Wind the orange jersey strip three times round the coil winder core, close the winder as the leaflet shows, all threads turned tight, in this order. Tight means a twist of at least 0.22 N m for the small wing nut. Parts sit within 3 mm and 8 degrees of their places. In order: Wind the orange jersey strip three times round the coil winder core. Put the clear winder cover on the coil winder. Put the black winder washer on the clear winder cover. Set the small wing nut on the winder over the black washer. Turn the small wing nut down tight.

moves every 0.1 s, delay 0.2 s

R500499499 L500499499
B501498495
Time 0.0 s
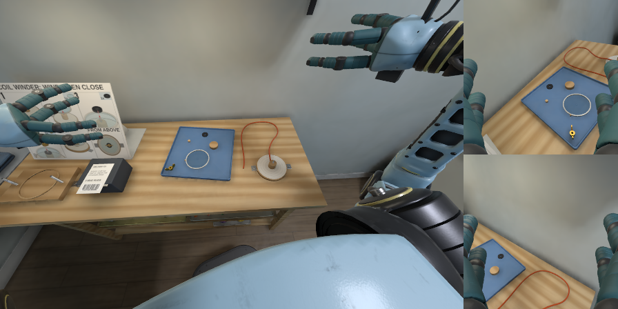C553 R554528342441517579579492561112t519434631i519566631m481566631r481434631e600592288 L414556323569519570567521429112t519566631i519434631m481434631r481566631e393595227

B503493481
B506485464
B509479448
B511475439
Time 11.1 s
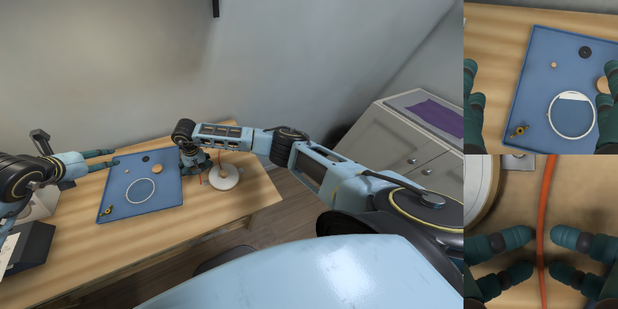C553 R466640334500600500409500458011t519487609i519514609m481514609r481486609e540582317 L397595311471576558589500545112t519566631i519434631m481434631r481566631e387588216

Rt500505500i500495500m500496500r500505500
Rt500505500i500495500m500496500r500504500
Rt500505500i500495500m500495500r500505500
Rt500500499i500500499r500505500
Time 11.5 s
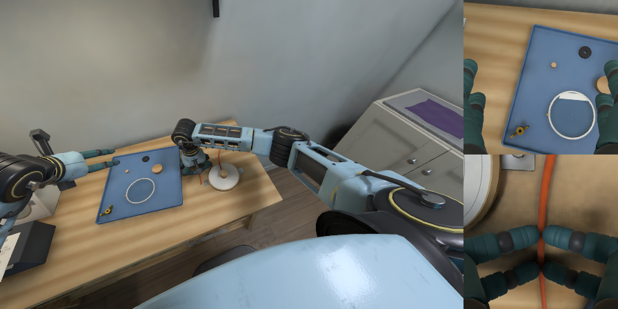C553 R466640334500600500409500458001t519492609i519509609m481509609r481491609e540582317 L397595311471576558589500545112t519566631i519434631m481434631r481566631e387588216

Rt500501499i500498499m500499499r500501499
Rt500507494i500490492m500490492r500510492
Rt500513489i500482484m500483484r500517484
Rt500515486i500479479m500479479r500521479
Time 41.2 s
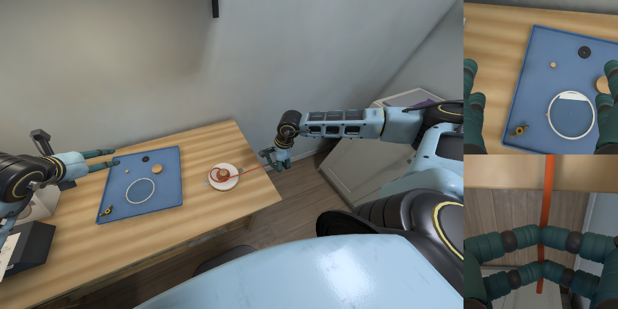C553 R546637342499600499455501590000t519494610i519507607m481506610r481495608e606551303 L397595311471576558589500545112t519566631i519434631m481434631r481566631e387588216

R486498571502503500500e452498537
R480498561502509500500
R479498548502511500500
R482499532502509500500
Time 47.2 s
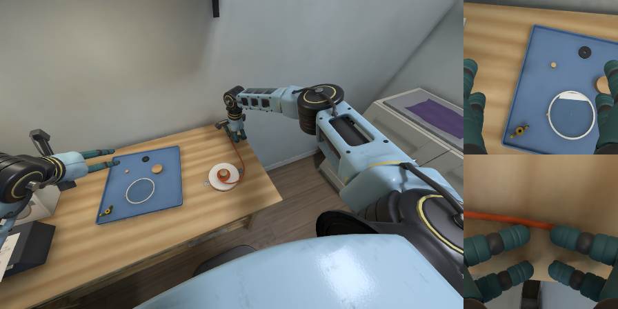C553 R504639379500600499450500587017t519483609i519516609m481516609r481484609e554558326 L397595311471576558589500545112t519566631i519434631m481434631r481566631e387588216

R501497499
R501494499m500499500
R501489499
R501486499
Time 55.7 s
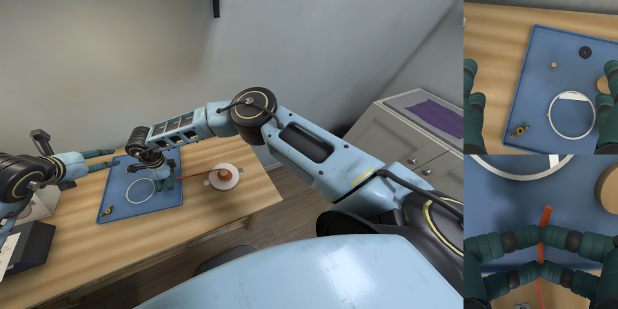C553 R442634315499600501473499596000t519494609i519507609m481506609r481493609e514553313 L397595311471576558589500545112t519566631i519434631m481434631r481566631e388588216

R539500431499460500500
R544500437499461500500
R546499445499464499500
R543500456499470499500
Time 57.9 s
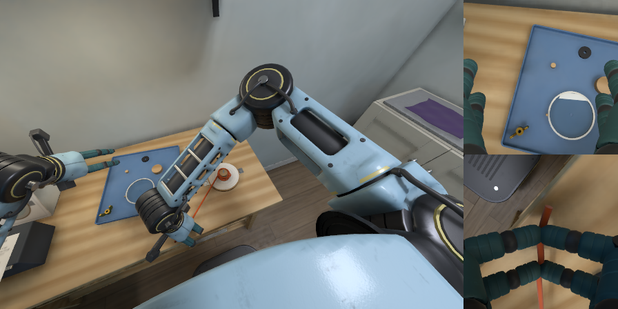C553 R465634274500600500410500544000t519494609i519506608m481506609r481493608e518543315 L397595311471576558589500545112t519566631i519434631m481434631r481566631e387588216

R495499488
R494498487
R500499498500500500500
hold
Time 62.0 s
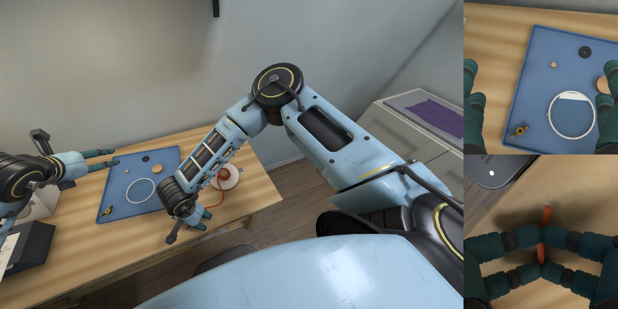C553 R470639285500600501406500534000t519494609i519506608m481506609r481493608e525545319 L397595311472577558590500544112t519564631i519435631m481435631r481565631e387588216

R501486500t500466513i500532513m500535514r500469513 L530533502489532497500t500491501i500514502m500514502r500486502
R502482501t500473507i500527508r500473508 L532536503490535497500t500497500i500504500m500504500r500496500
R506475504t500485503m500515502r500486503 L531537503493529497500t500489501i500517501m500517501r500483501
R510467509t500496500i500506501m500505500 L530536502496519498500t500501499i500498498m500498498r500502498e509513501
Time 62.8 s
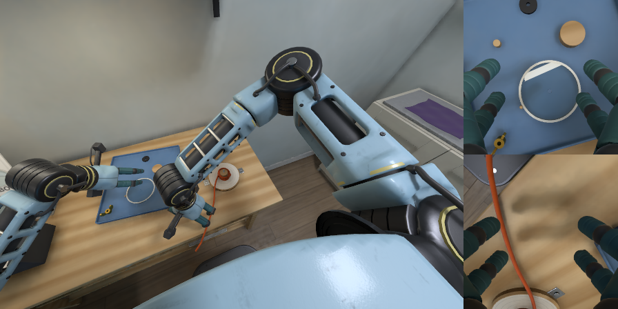C553 R472627287500600501406499534067t519457625i519540625m481541625r481459626e532538321 L414615313502586551600501495075t519546632i519455632m481455632r481545632e390591216

R540484541511532503500e546478500 Li500496499m500496499r500504499
R545491547513538505500e549480497
R549494551514540507500e553485495
R551495552514541508500
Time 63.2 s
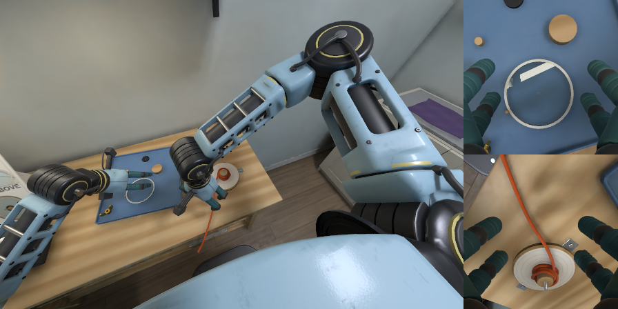C553 R482616298498600507414495551066t519458626i519541625m481541625r481459626e547530322 L417619313503586551600500494085t519551631i519450632m481450632r481550632e391593216

R552495552514541510500
R551495553514541512500e564510490
R551495552514540514500e570527487
R551496553514540515500e570537483
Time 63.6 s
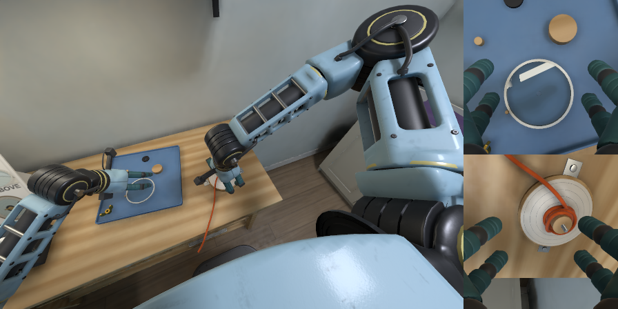C553 R498614315496597523446479581066t519459626i519541625m481541625r481459626e565526321 L417619313503586551600500494086t519551631i519449631m481449631r481551631e391593215

R552496553514539517500e570543475
R553496553514539518500e562539469
R553496553513538520500
R552497552513537521500
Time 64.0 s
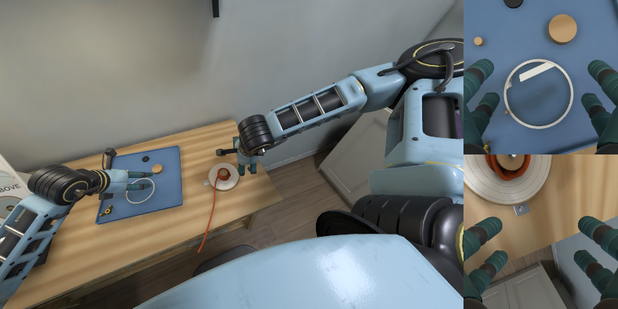C553 R513613333493592539489461591066t519459626i519541625m481541625r481459626e588536315 L417620313503586551600500494086t519551631i519449631m481449631r481551631e390593215

R550497551512535521500
R547497547512532521500
R540497540510526518500
R532497531508520515500
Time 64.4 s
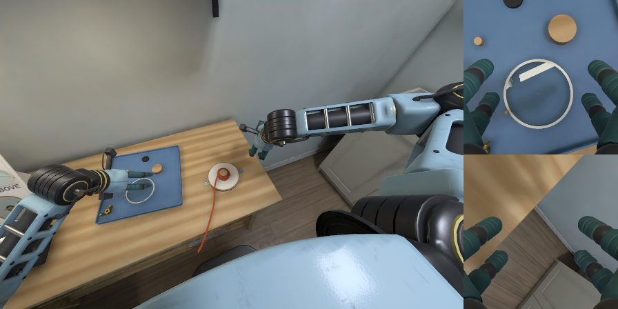C553 R528612350492584553535452581066t519459626i519541625m481541625r481459626e605546304 L417619313503586551600500494086t519551631i519449631m481449631r481551631e390593216

R521498519505513510500
hold
hold
R501500500501501500500
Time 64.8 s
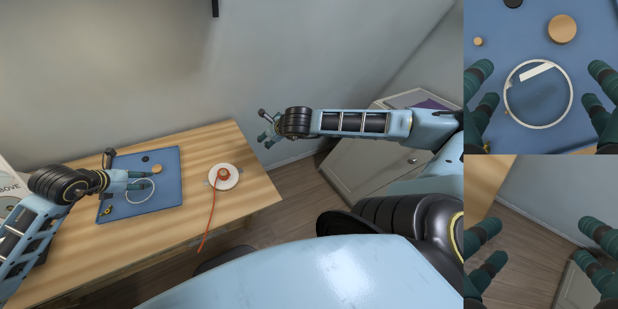C553 R539611361492578562562455564066t519459626i519541625m481541625r481459626e611550296 L417619313503586550600500494086t519551631i519449631m481449631r481551631e390593216

hold
hold
hold
hold
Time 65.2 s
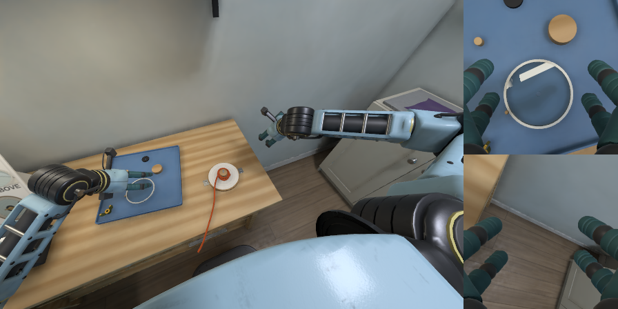C553 R541611362492577564564455562066t519459626i519541625m481541625r481459626e612550295 L417619313503586550600500494086t519551631i519449631m481449631r481551631e390593216

hold
L499500499
R499499499
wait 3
L499509499
L499518499
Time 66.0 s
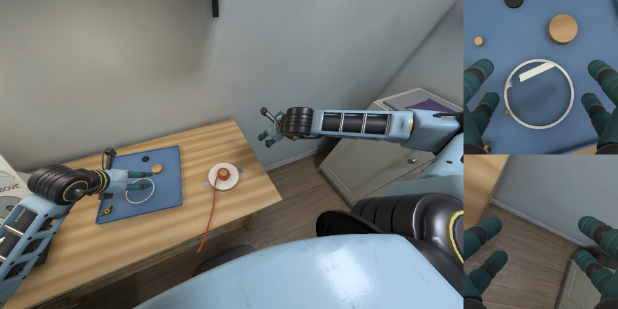C553 R540611362492577564564455562066t519459626i519541625m481541625r481459626e612550295 L417620313503586550600500494086t519551631i519449631m481449631r481551631e390593215

L499525499
L499526499
L499522499500500500500
L500518498
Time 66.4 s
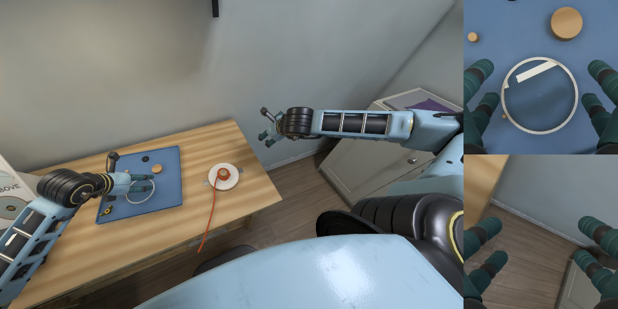C553 R540611362492577564564455562066t519459626i519541625m481541625r481459626e612550295 L416625313503586550600500494086t519551631i519449631m481449631r481551631e391593214

L500511498
hold
hold
hold
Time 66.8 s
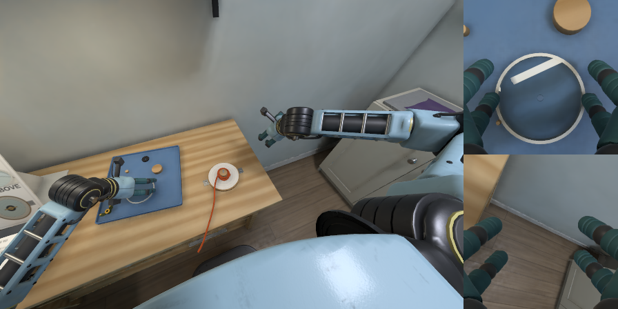C553 R540611362492577564564455562066t519459626i519541625m481541625r481459626e612550295 L416630313503586550600500494086t519551631i519449631m481449631r481551631e392595213

Lt500495500i500505500m500505500r500495500
hold
R500499499 Lt500495500i500505500m500506500r500494500
Lt500495497i500505498m500506500r500494500
Li500504497m500506499r500493500
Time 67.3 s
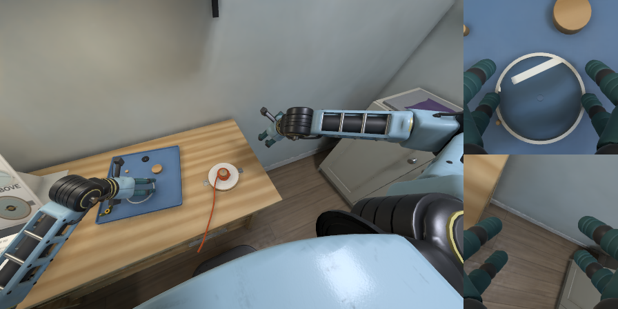C553 R540611363492577564564455562066t519459626i519541625m481541625r481459626e612550296 L416631313503586550600500494079t519547631i519452631m481450631r481550631e392595213

Lm500506497r500493498
Lt500497500i500504500m500505501r500494501
Lt500500499i500500499m500504498r500495498
Lt500501500m500505499r500495498
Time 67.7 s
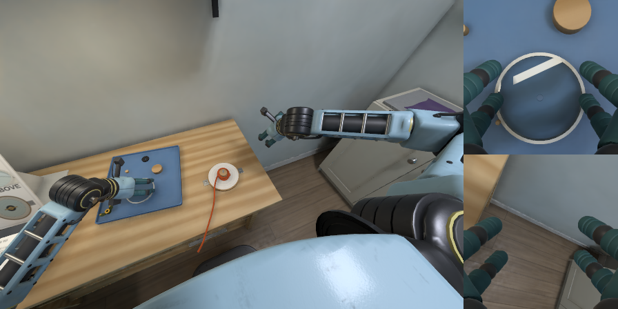C553 R540611363492577564564455562066t519459626i519541625m481541625r481459626e612550295 L416631313503586550600500494069t519542628i519457629m481454630r481547630e392595213

Lt500501500i500499499m500506498r500495497
L500500499r500494498
Lm500507499r500493499
Lm500508499r500492500
hold
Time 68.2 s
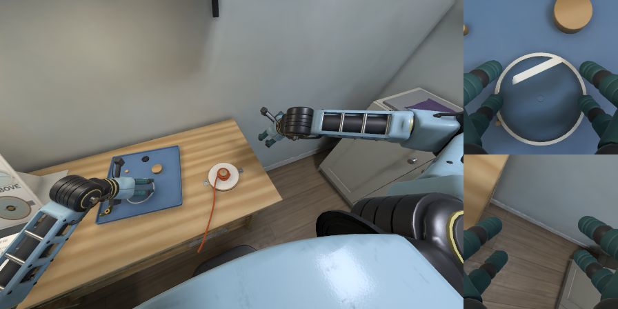C553 R540611362492577564564455562066t519459626i519541625m481541625r481459626e612550295 L416631313503586550600500494068t519542628i519458628m481454628r481546627e392595213

Lm500509500r500491500
Lm500510500r500490500
Lm500511500r500489500
hold
Lm500512500r500488501
Lm500513500r500487501
hold
L500497499m500514501r500486500
L500494499m500515500r500485500
L500485500
L500475499m500510500r500486499
L500468499m500496500r500501500
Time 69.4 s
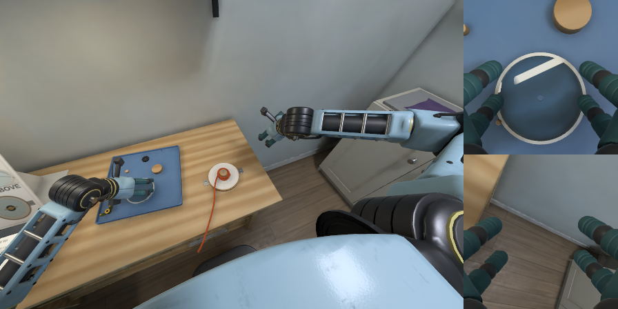C553 R540611362492577564564455562066t519459626i519541625m481541625r481459626e612550295 L416630313503586550600500494068t519542628i519458628m481457628r481544628e392594213

L500467499m500491500r500508500e497496509
L500474499m500492500r500509500
Lm500495500r500506500
hold
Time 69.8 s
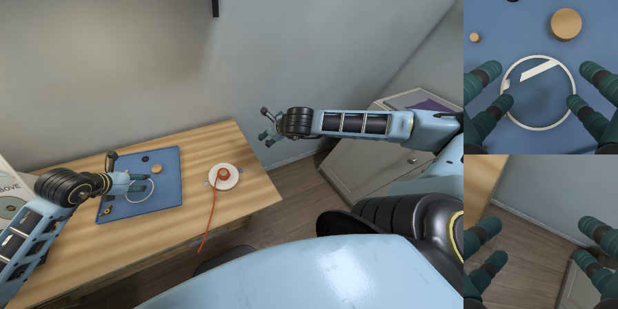C553 R540611362492577564564455562066t519459626i519541625m481541625r481459626e612550295 L416622313503586550600500494068t519542628i519458628m481463628r481536628e390593215

Lr500502500
hold
hold
L500503499t500509503i500491503m500491503r500509503
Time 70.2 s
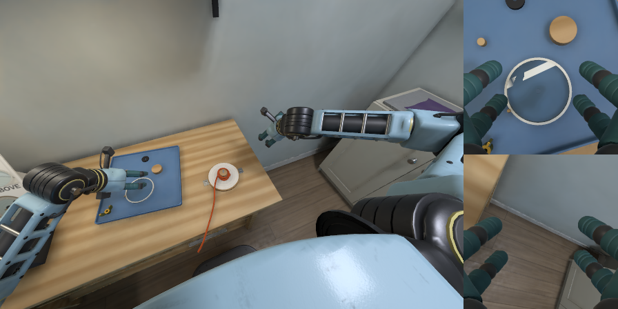C553 R540611362492577564564455562066t519459626i519541625m481541625r481459626e612550295 L416618313503586550600500494068t519542628i519458628m481458628r481542628e390592216

L500505499
L500506499
hold
hold
hold
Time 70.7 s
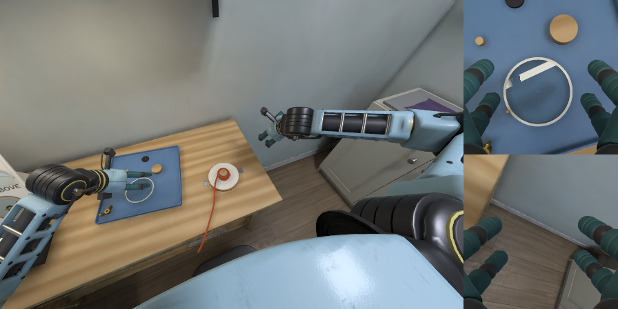C553 R540611362492577564564455562066t519459626i519541625m481541625r481459626e612550295 L416619313503586550600500494086t519551631i519449631m481449631r481550631e390593215

hold
L499509500
L498518501
L498525501
L498526501
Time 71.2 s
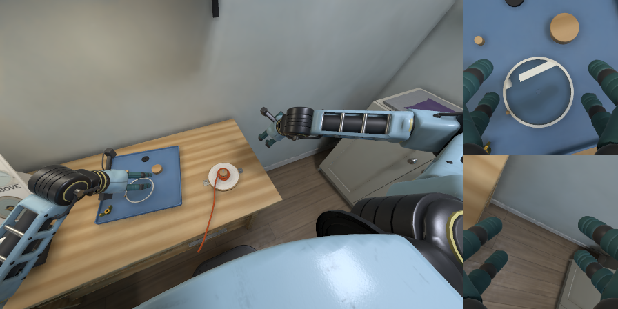C553 R540611362492577564564455562066t519459626i519541625m481541625r481459626e612550295 L416621313503586550600500494087t519551631i519449631m481449631r481551631e390593215

L499522500
L500517499
L500511499
hold
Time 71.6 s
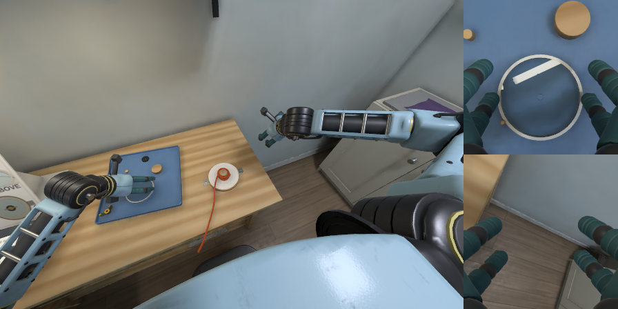C553 R540611362492577564564455562066t519459626i519541625m481541625r481459626e612550295 L415629313503587550600500494087t519551631i519449631m481449631r481551631e391594214

hold
hold
Lt500496500i500506500m500506500r500494500
hold
Lt500496500i500506500
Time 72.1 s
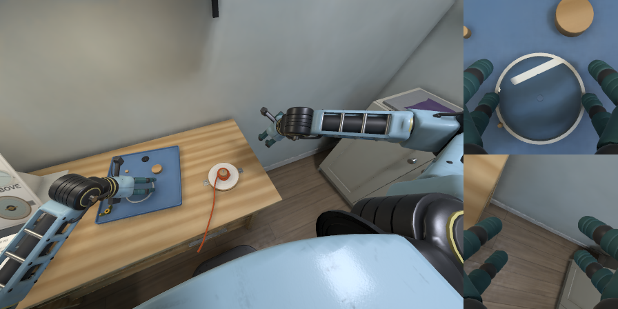C553 R540611363492577564564455562066t519459626i519541625m481541625r481459626e612550296 L415631314503586550600500494087t519551631i519449631m481449631r481551631e392595213

Lt500496500i500505497m500507499r500493500
Lt500496498m500507498r500493499
Lt500496497m500506498
Lt500499500i500504500m500507500r500495501
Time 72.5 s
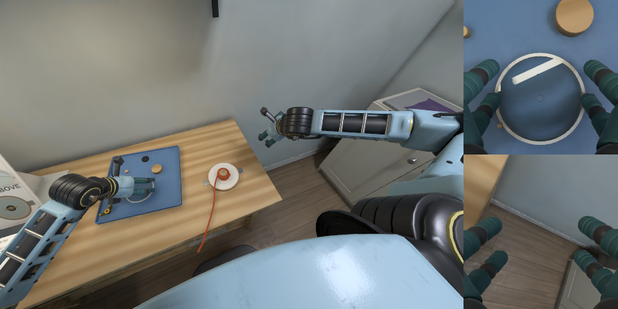C553 R540611363492577564564455562066t519459626i519541625m481541625r481459626e612550296 L415631314503586550600500494075t519546631i519455630m481452630r481550630e392595213

Lt500499498i500500499m500504499r500494498
Li500499500m500505499r500493498
Li500499500m500506499r500492498
hold
Lm500507499r500493499
Lm500508500r500492500
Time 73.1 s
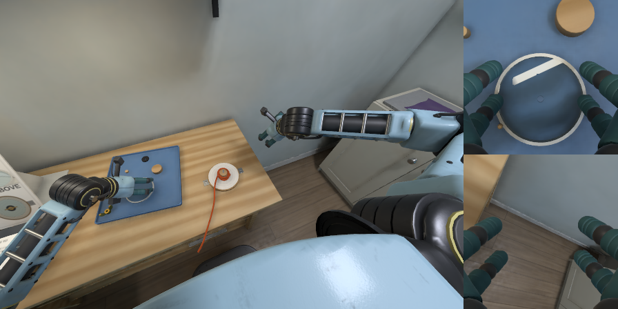C553 R540611362492577564564455562066t519459626i519541625m481541625r481459626e612550295 L415631313503586550600500494069t519542628i519458628m481454628r481546628e392595213

Lm500509500r500491500
Lm500510500
Lr500490500
Lm500511500r500489500
Lm500512500r500488500
Lm500513500
Lr500487500
Lm500514500r500486500
Lm500515500
Lm500516500r500485500
L500497499r500484500
L500494499m500517500
L500485499m500518499r500483499
L500474499r500482499
L500468499m500519499r500481499
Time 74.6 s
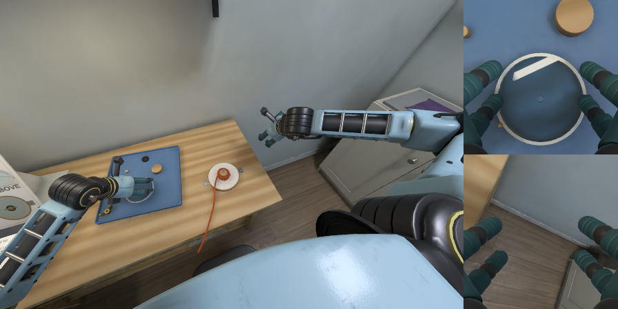C553 R540611362492577564564455562066t519459626i519541625m481541625r481459626e612550295 L415630313503586550600500494068t519542628i519458628m481454628r481546628e392595213

L500468499
L500474499m500520498r500480498
Lm500521498r500479498
L500492499
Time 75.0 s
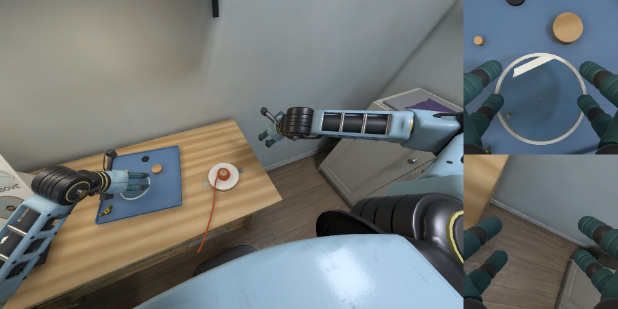C553 R540611362492577564564455562066t519459626i519541625m481541625r481459626e612550295 L415621313503586550600500494068t519542628i519458628m481454628r481546628e390593215

Lm500522498r500478498
Lm500523497
Lr500477498
L502499499m500524497r500476497
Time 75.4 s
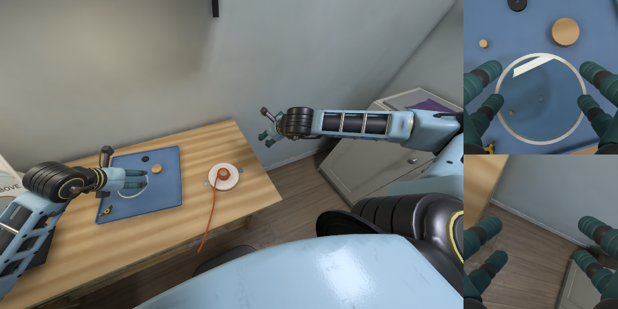C553 R540611362492577564564455562066t519459626i519541625m481541625r481459626e612550295 L415618313503586550600500494068t519542628i519458628m481454628r481546628e389592216

L509498501r500475497e505506506
L518496503500501500500m500525497e508509512
L532496505500503500500m500526496r500474497e511512521
L544496507499506500500r500473497e515513528
L554498509499508500500m500527496r500473496e519515534
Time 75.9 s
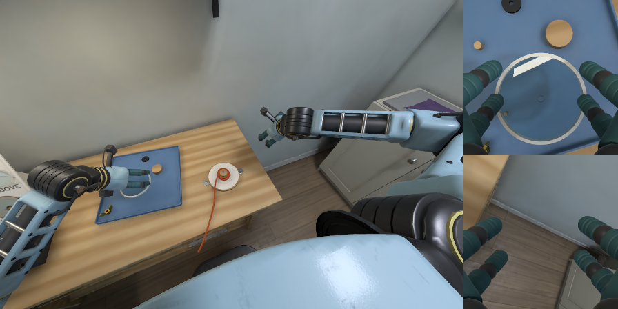C553 R540611362492577564564455562066t519459626i519541625m481541625r481459626e612550295 L419618314503586550600500493068t519542628i519458628m481454628r481546628e391593218

L560498511499509500500m500527495r500472496e523515538
L564499511499509500500m500528495e527514540
L565499511499509500500m500529495r500471495e529512541
L566499511499509500500r500470495e532509540
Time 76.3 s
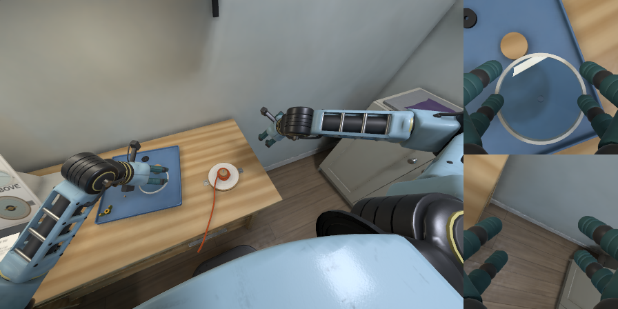C553 R540610362492577564564455562066t519459626i519541625m481541625r481459626e612550295 L436617317507587549599501485068t519542628i519458628m481454628r481546628e396597227

L566498511499509500500m500530495e532506540
L566498511499509500500m500530494r500469494e527497541
L566499510500509500500m500531494r500468494e527494540
L566499510500509500500e526489540
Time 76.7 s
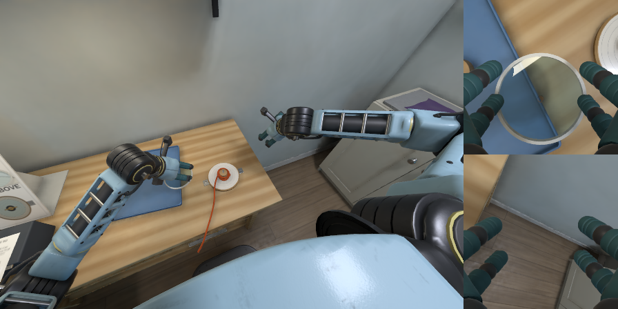C553 R540611362492577564564455562066t519459626i519541625m481541625r481459626e612550295 L457617321511588546597501476068t519542628i519458628m481454628r481546628e406601240

L565499510500509499500m500532493r500467493e528487539
L561498510500509499500m500533493
L557499509500509499500r500466493
L547502507500507499500
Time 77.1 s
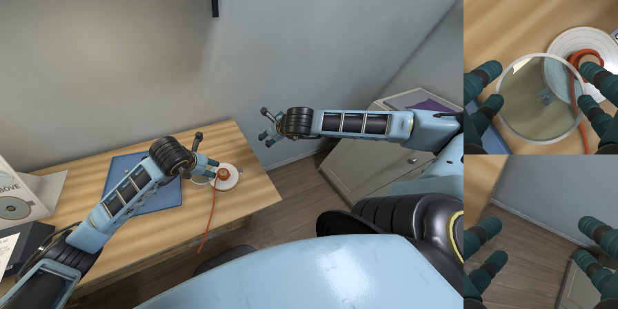C553 R540611362492577564564455562066t519459626i519541625m481541625r481459626e612550295 L478617325515588544594501467068t519542628i519458628m481454628r481546628e414598254

L536504505m500534492r500465492
L522504503r500464492
Lm500535492
hold
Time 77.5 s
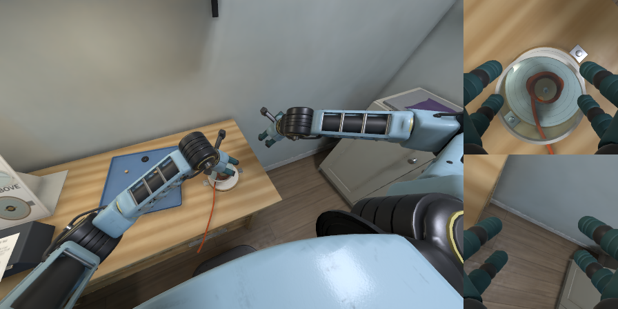C553 R540611362492577564564455562066t519459626i519541625m481541625r481459626e611550295 L493618328518589543592501460068t519542628i519458628m481454628r481546628e424595262

Lm500536492r500463492
hold
Lm500537492
L499502499
L497506500r500462492
L497509500m500538492r500462492
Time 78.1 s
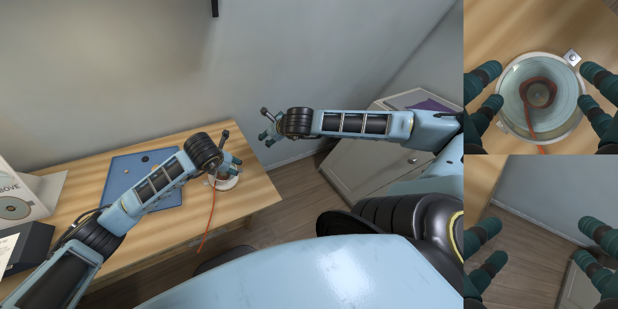C553 R540611362492577564564455562066t519459626i519541625m481541625r481459626e611550295 L495618328519588543592500460068t519542628i519458628m481454628r481546628e426595263

L498511500r500461491
L499511499m500539491
L499510499
L499507499r500460491
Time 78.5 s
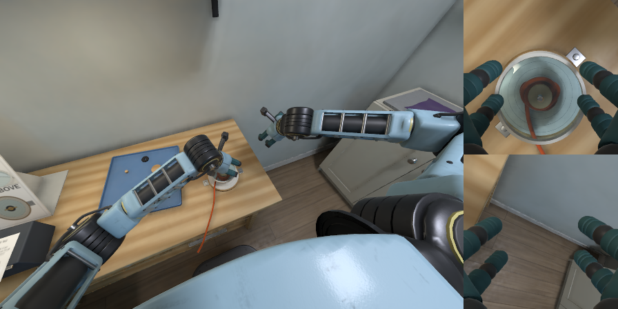C553 R540611362492577564564455562066t519459626i519541625m481541625r481459626e611550295 L494622328519588543592500460068t519542628i519458628m481454628r481546628e425596262

Lm500540491
hold
Lm500541491r500459491
hold
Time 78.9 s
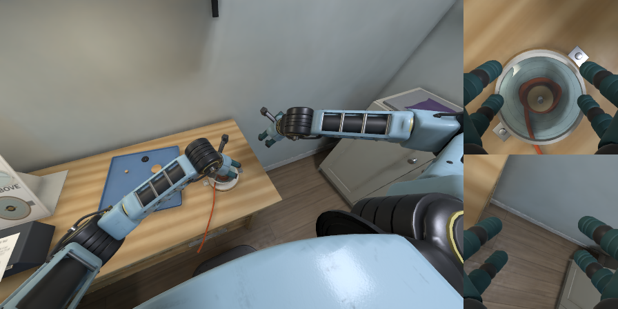C553 R540611362492577564564455562066t519459626i519541625m481541625r481459626e611550295 L494624329519588543592500460068t519542628i519458628m481454628r481546628e425597261

hold
Lt500509503i500488502m500496503r500508503
Lt500522504i500476503m500477503r500523503
Lt500519503m500475501r500525501
L500502499m500476498r500523497
Lt500505499m500493498r500507498
Lm500502500r500498500
